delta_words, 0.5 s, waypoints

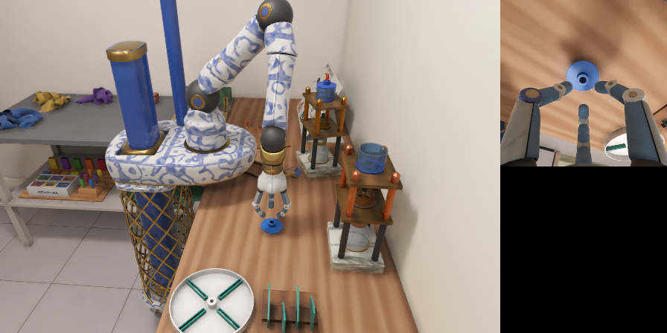R 59 688 839, 0 100 -2, -5 -2 -100, 40, tips 0 -28 146, 24 14 146, -24 14 146. Base. Camera 762, -1 53 85, 100 1 0

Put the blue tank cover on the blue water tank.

R right 3 down 48 away 4 tipaway 0 open 1t500501501i500500500m500500500 B500500500
